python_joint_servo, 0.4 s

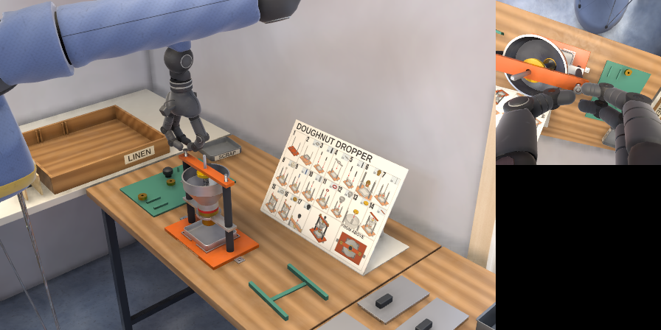R joints 99 30 -113 120 -71 -2 79, 621 -92 256, 0 -1 -100, -16 99 -1, 6, tips 0 -16 159, 15 14 160, -15 11 159. Torso joints 888. Base. Camera -269 -1366 1036, 58 66 -48, 74 -67 -3
arm.servo_j([1.735, 0.523, -1.969, 2.090, -1.236, -0.033, 1.373])
arm.gripper.move(0.006)
arm.move_thumb(0.000, -0.016, 0.159)
arm.move_index(0.015, 0.014, 0.160)
arm.move_middle(-0.015, 0.011, 0.159)
torso.move(0.888)
base.move(0.000, 0.000, 0.000)

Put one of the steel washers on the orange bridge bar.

arm.servo_j([1.725, 0.521, -1.972, 2.086, -1.232, -0.044, 1.371])
arm.gripper.move(0.003)
arm.move_thumb(0.000, -0.015, 0.158)
arm.move_index(0.015, 0.011, 0.159)
